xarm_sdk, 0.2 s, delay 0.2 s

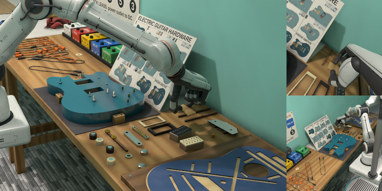R 680 -335 854, 5 12 -99, 98 19 7, 15, tips 25 41 155, 25 89 157, 9 64 89, -14 60 80, -31 60 72. Base. Camera -66 -1515 1520, 40 82 -41, 90 -43 2
arm.set_servo_cartesian([680.3, -334.8, 854.5, 176.0, -6.0, 101.6])
arm.set_gripper_position(93)
arm.move_thumb(24.5, 40.6, 155.2)
arm.move_index(24.6, 89.2, 157.0)
arm.move_middle(9.3, 64.4, 88.9)
arm.move_ring(-14.1, 60.4, 79.8)
arm.move_little(-31.3, 59.6, 72.0)
base.move(0.0, 0.0, 0.0)

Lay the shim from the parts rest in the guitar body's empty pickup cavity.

arm.set_servo_cartesian([645.8, -290.1, 883.9, 176.5, -1.5, 86.9])
arm.set_gripper_position(0)
arm.move_thumb(25.1, 47.6, 152.9)
arm.move_index(25.6, 82.9, 154.7)
arm.move_middle(9.3, 64.5, 88.7)
arm.move_ring(-14.3, 60.8, 79.7)
arm.move_little(-30.7, 59.7, 71.9)
base.move(0.2, 0.0, 0.0)
